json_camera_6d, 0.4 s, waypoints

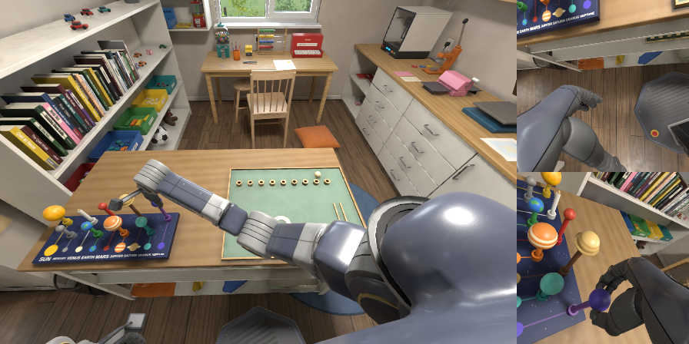R -356 104 677, 0 67 74, -75 -49 44, 27, tips 15 26 124, 23 69 125, 5 67 125, -9 40 59, -21 40 53. L -261 422 416, 31 88 35, 50 16 -85, 96, tips 15 12 123, 21 -106 124, 4 -106 125, -13 -107 122, -28 -104 102. Base. Head -26 48. Camera 728, 0 -67 -74
{"right": {"position": [-0.356, 0.104, 0.677], "rotation": [-0.659, 0.558, -0.504, -0.752, -0.488, 0.443], "gripper": 0.027, "thumb": [0.015, 0.026, 0.124], "index": [0.023, 0.069, 0.125], "middle": [0.005, 0.067, 0.125], "ring": [-0.009, 0.040, 0.059], "little": [-0.021, 0.040, 0.053]}, "left": {"position": [-0.261, 0.422, 0.416], "rotation": [0.806, -0.442, 0.395, 0.502, 0.156, -0.851], "gripper": 0.096, "thumb": [0.015, 0.012, 0.123], "index": [0.021, -0.106, 0.124], "middle": [0.004, -0.106, 0.125], "ring": [-0.013, -0.107, 0.122], "little": [-0.028, -0.104, 0.102]}, "base": [0.000, 0.000, 0.000], "head": [-0.461, 0.837]}

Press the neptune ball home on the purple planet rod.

{"right": {"position": [-0.356, 0.102, 0.674], "rotation": [-0.659, 0.558, -0.504, -0.752, -0.490, 0.441], "gripper": 0.029, "thumb": [0.015, 0.024, 0.124], "index": [0.024, 0.071, 0.126], "middle": [0.005, 0.069, 0.125], "ring": [-0.009, 0.040, 0.059], "little": [-0.021, 0.040, 0.053]}, "left": {"position": [-0.260, 0.422, 0.416], "rotation": [0.806, -0.441, 0.396, 0.503, 0.156, -0.850], "gripper": 0.096, "thumb": [0.015, 0.012, 0.123], "index": [0.021, -0.106, 0.124], "middle": [0.004, -0.106, 0.125], "ring": [-0.013, -0.107, 0.122], "little": [-0.028, -0.104, 0.102]}, "base": [0.000, 0.000, 0.000], "head": [-0.460, 0.837]}
